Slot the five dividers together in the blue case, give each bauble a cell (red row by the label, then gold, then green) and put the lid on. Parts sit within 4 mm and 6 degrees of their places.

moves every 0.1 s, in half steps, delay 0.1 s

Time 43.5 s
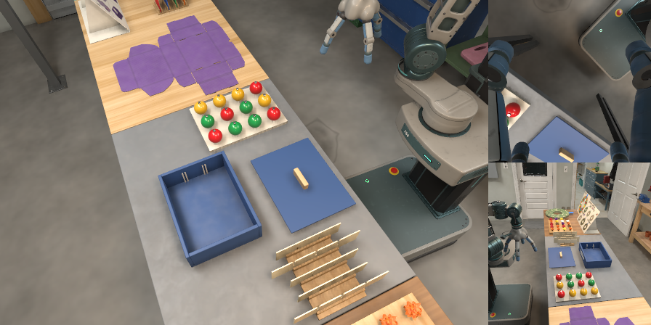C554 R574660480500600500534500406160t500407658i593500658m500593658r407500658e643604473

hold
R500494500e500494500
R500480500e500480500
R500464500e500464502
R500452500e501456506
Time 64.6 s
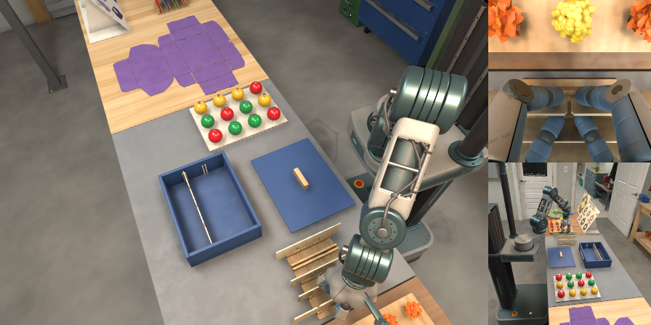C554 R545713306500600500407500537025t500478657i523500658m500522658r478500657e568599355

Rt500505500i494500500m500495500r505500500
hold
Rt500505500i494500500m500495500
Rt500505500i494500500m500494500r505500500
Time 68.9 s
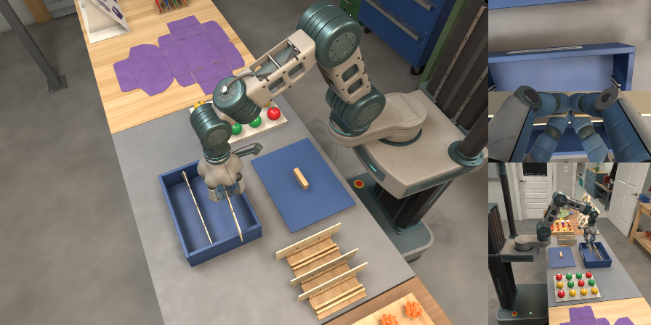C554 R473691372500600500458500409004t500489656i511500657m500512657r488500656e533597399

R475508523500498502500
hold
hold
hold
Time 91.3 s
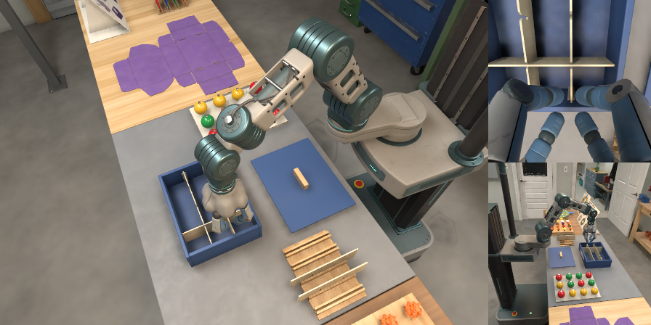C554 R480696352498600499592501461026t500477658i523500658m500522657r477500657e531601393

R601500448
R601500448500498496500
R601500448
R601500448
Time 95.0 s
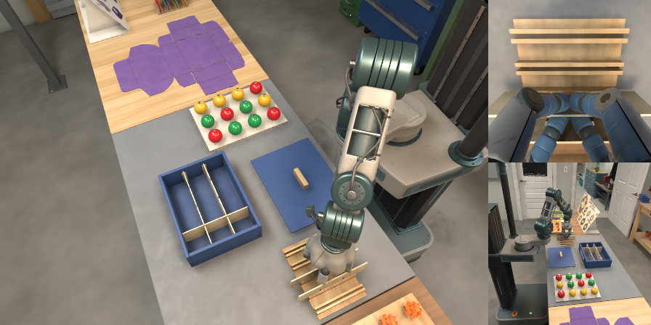C554 R537713325500600500593500463004t500489657i511500658m500513657r487500657e554597373

Rt500515491i477500485m500477486r521500487
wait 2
R500470500
R500438500
R495410505
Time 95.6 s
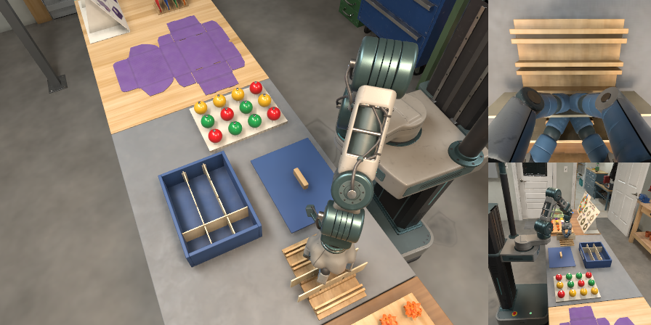C554 R537711324500600500593500463003t500490657i511500657m500512657r487500656e555597374

R482400512
R454416529
R428442544
R411470556
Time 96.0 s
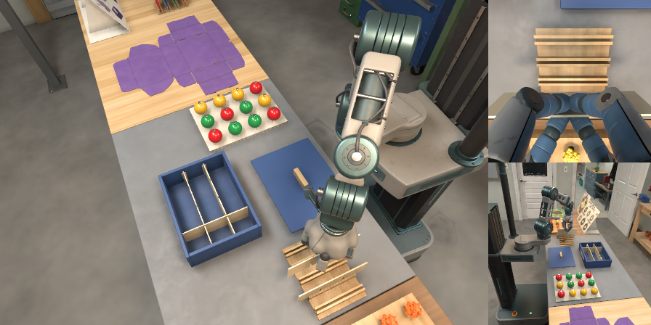C554 R533692327500600500593500463003t500490657i511500657m500512657r487500656e557592386

R404490561
R402500563
R402500563
R402500563
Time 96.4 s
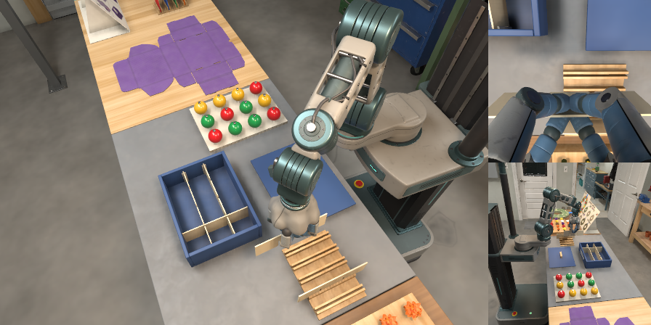C554 R513688340501600500593499463003t500490657i511500657m500512657r487500656e551592393

R402500563500502502500
R402500563
R404500561
R404504561
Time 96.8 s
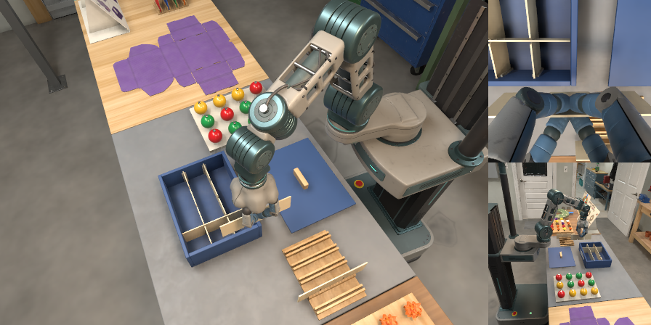C554 R492688353500600500592500462003t500490657i511500657m500512657r487500656e542595398

R402508561
R402512561
R406516559
R426516549
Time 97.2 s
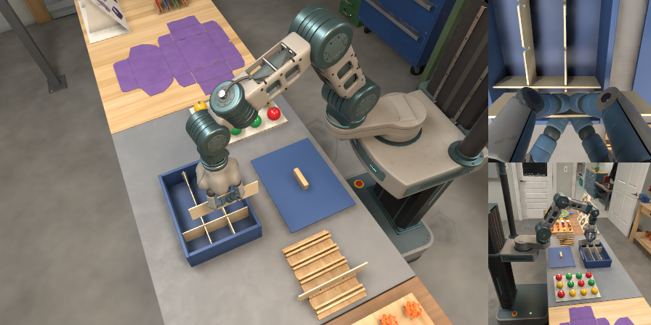C554 R472690366501600500592499462003t500490657i511500657m500512657r487500656e530600401

R446514534
R472508517
hold
R500498500
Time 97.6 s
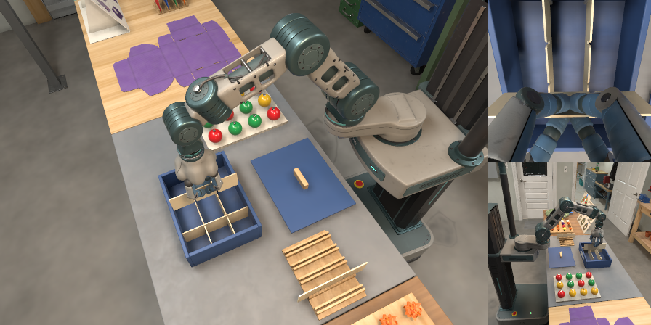C554 R460693374501600500592499462003t500490657i511500657m500512657r487500656e522605403

hold
hold
R498502500
R498504500502502498500
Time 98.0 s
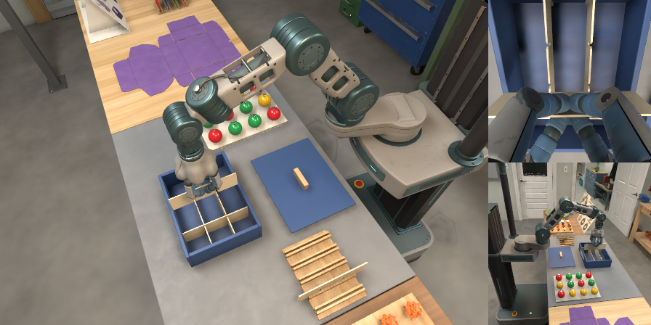C554 R460693374500600500592500462003t500490657i511500657m500512657r487500656e522604403

R498508500
R500510498
R502512500
R502512500
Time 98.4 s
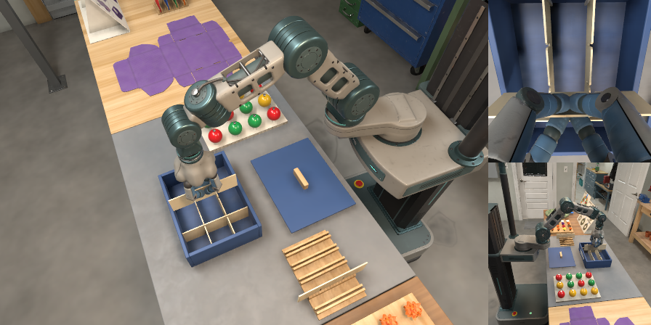C554 R459694374501600501592500461003t500490657i511500657m500512657r487500656e521605402

R500512500
R500510500
R500510500
R500506500
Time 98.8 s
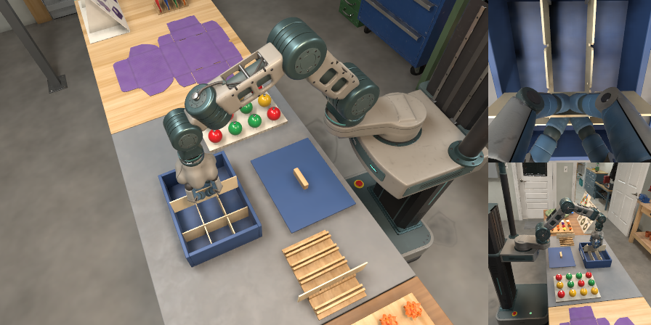C554 R459697374501600501592500461003t500490657i511500657m500512657r487500656e520606402

hold
hold
R500516500
R500532500
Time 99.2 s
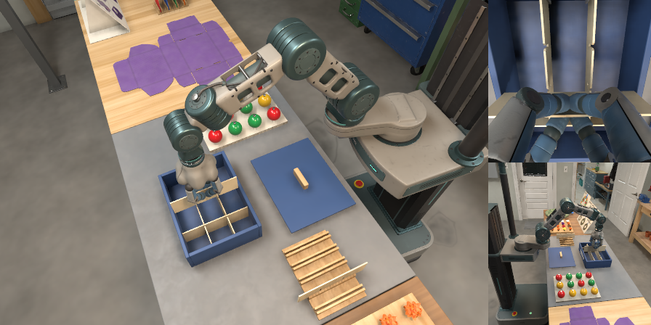C554 R459698374501600501592500461003t500490657i511500657m500512657r487500656e520606402

R500540500
R500540500502500500500
R500540500
R500540498
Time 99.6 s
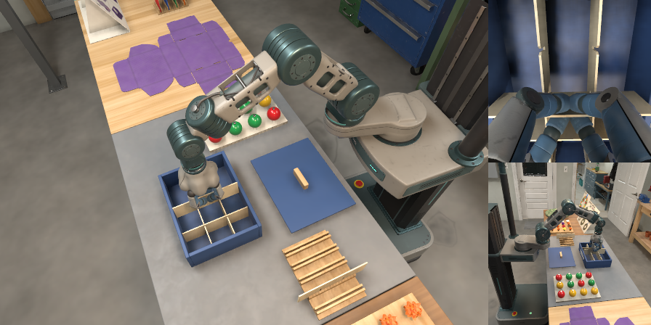C554 R459706374501600502592500461003t500490657i511500657m500512657r487500656e518609400

R500534500
R500530500
R500518500
hold
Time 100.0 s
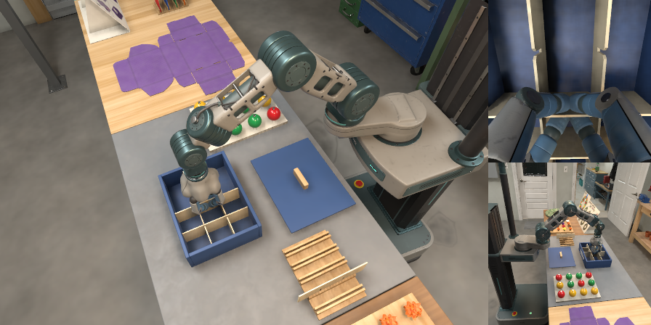C554 R459713374501600502592500461003t500490657i511500657m500512657r487500656e515611399

hold
Rt500511493i482500489m501483490r515500491
R500498500t500504498i494500497m500494497r505500497
Rt500499500i501500500m500501500r499500500
Rt500497500i503500500m500503500r497500500
Rt500495500i505500500m500505500r495500500
Rt500491500i509500500m500508500r492500501
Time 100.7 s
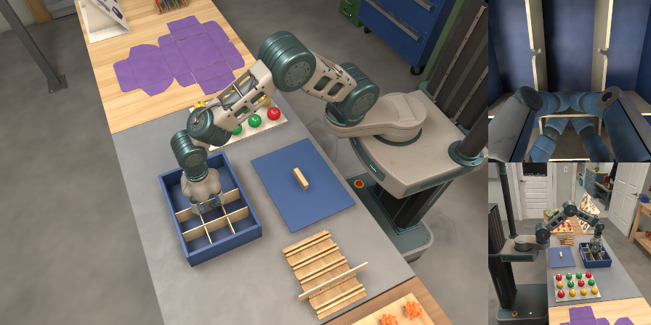C554 R459713374501600502592500461008t500487657i513500658m500514657r485500657e515612399

Rt500492500i508500500m500508500r492500501
Rt500496500i504500500m500502500r496500501
R500480500t500497500i503500500m500502500r494500501
R500454500r493500501
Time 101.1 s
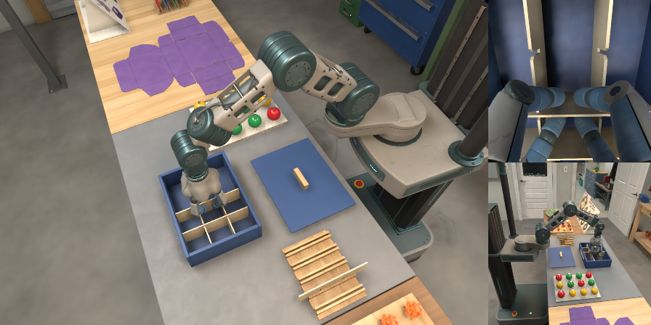C554 R459713374501600502592500461024t500479657i521500658m500522657r480500657e515611399

R509428495t500499500r498500500
R520414484r502500500
R546434465500500500500
R573468446
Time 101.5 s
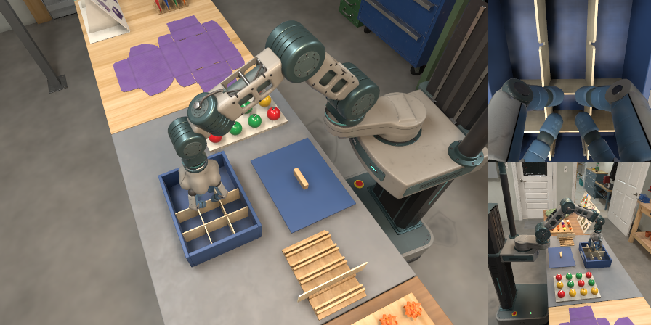C554 R461700373500600502592500461026t500477657i522500658m500523657r475500657e521606400

R587492434
R589500432
R591500434
R591500434
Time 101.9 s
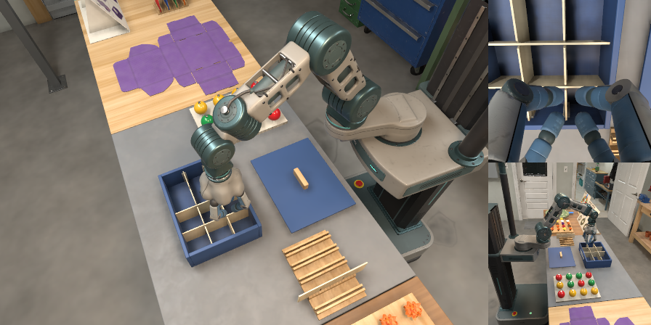C554 R478696360500600502592501461026t500478657i522500658m500523657r477500657e532600396

R591500432498498498500
R589500432
R589500434
R591500432
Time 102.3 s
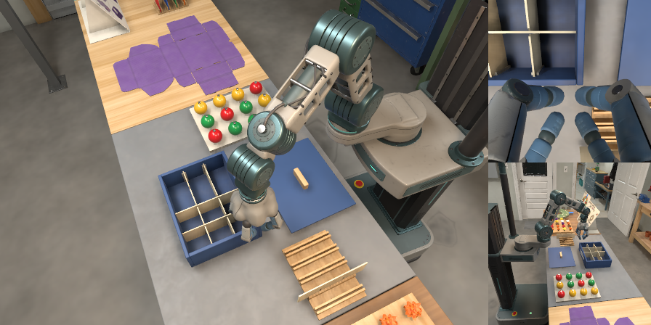C554 R497696346500600501592500462026t500478657i522500658m500523657r477500657e541596391

R591500432500498500500
R589500434
R589500434
R589502432498500500500
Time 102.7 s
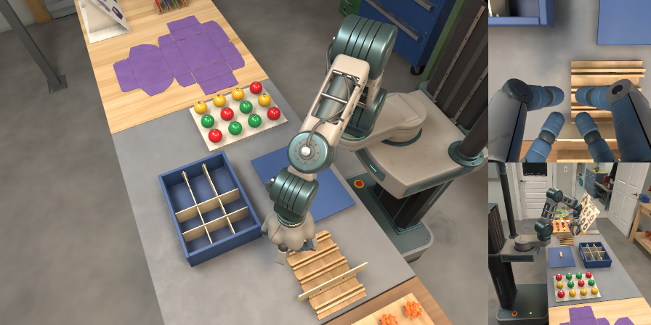C554 R516696331500600501593501462026t500478657i522500658m500523657r477500657e549595384

R589504434
R588508436
R575508443
R558506457
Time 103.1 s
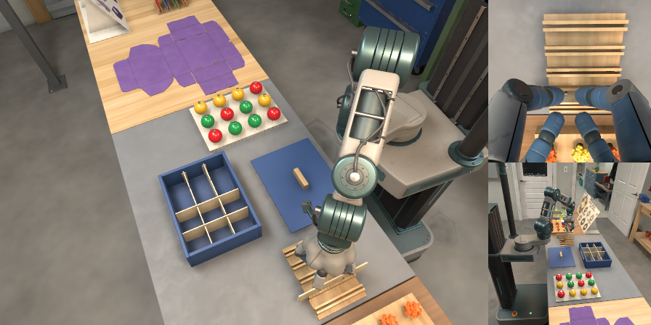C554 R535697317500600500593500462026t500478657i522500658m500523657r477500657e556595376

R533504474498498500500
R513502492
hold
hold
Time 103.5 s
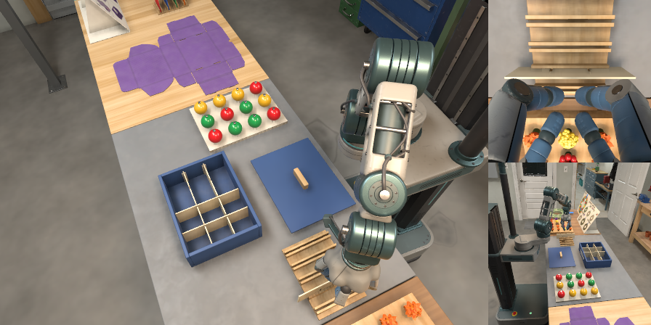C554 R543698311499600500593500463026t500478657i522500658m500523657r477500657e560596371

R494516513
R489534525
R489552525
R494560517
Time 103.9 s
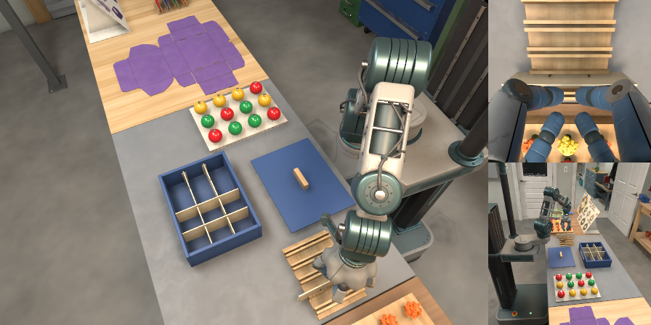C554 R542701313500600500593500463026t500478657i522500658m500523657r477500657e559596372

R497554508
R500540502
R500520500
R500506500
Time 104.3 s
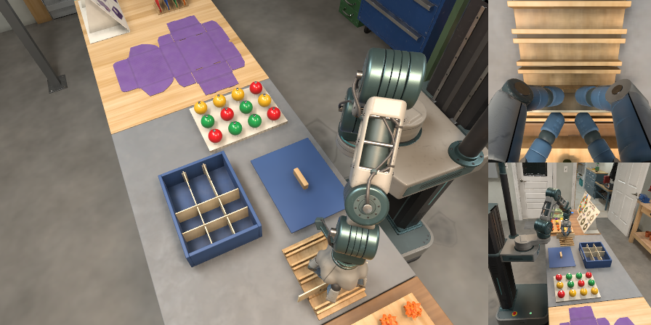C554 R541712315500600500593500463026t500478657i522500658m500523657r477500657e557599367

hold
hold
Rt500504500i495500500m500496500r505500500
hold
Rt500504500i495500500m500496500r505500500
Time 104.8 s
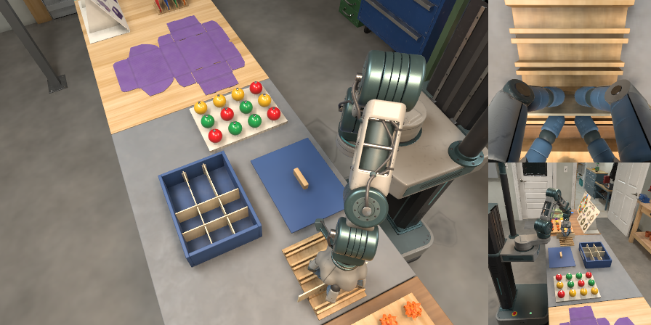C554 R541713315500600500593500463022t500480657i520500658m500521657r480500658e557599367

Rt500504500i495500500m500496500r505500500
Rt500504500i495500500m500496500r505500500
Rt500504500i495500500m500496500r505500500
Rt500504500i495500500m500496500r505500500
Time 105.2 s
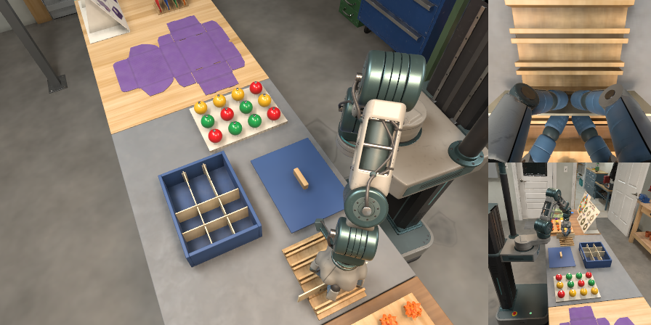C554 R541713315500600500593500463013t500485657i515500658m500516657r485500658e557599367

Rt500505500i499500499m500496500r500500499
Rt500499500i500500499m500498500r500500499
Rt500505497i489500495m500492496r511500495
Rt500511493i480500489m500483490r520500489
Rt500516491i475500485m500477485r525500485
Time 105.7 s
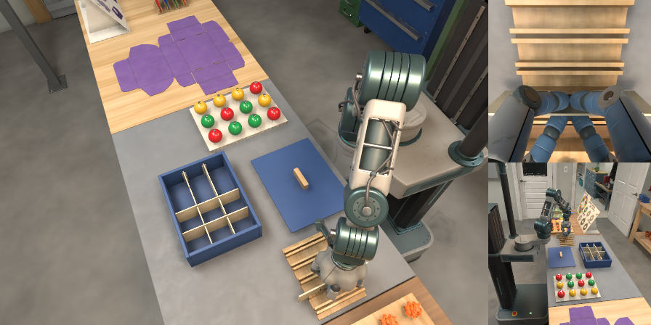C554 R541713315500600500593500463008t500486657i513500657m500514658r486500657e557599367

hold
Rt500513492m500479487
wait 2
R500470500
R500440502
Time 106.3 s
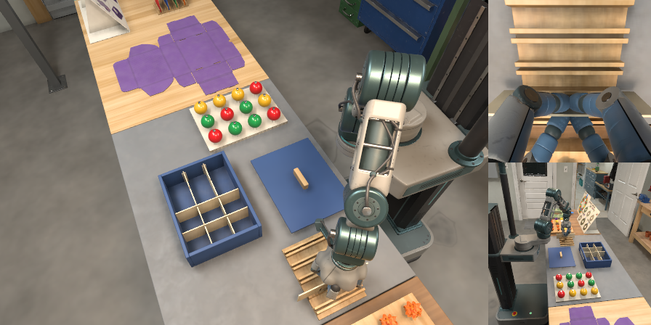C554 R541713315500600500593500463004t500488656i511500657m500512656r489500657e557599367

R495412505
R484402512
R460414531
R437440553
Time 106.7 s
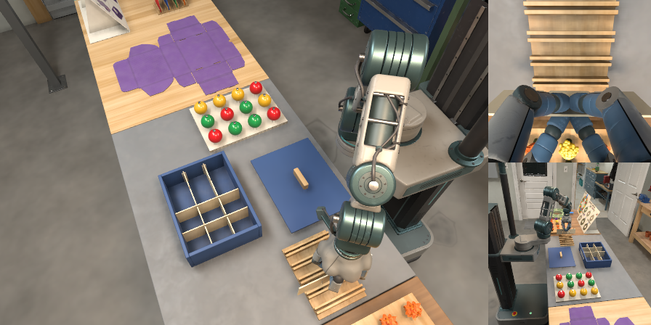C554 R540697316499600499593500463004t500488656i511500657m500512656r489500657e559595376

R419470567502502498500
R413490572
R410498574
R412500574
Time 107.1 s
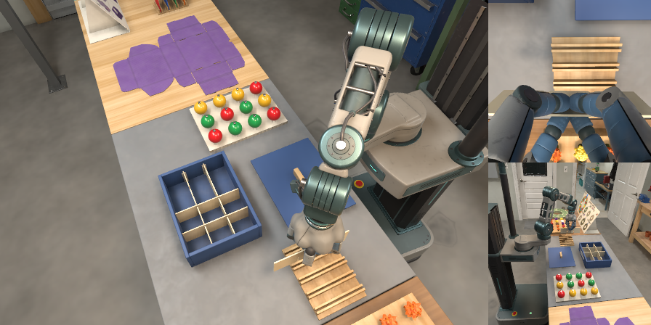C554 R525688329500600500593500462004t500488656i511500657m500512656r489500657e554593388

R412500574
R413500572
R413500572
R411500572
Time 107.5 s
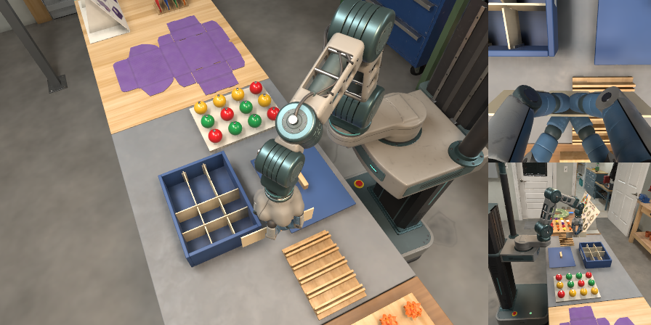C554 R506688345500600500593500462004t500488656i511500657m500512656r489500657e548593396

R412500574
R412500574
R412500574
R413502572
